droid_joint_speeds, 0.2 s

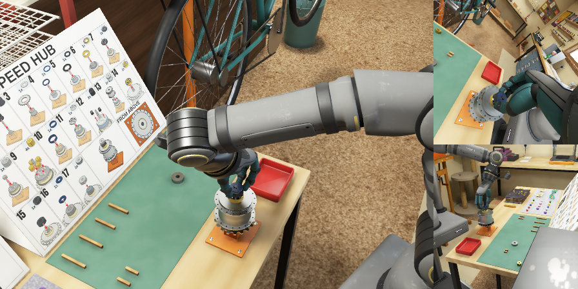R joints -26 12 14 99 -30 96 135, 374 139 127, 0 1 -100, -1 -100 -1, 18, tips 13 24 104, 21 55 105, 5 54 105. Torso joints 440. Camera 14 538 722, 53 -51 -68, -69 -72 1

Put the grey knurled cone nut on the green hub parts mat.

[0.06, -0.87, 0.02, 0.95, -0.35, -1.35, -1.72, 0.96, -0.010, -0.030, 0.015, -0.001, 0.017, 0.005, 0.002, 0.007, 0.005, 0.000]
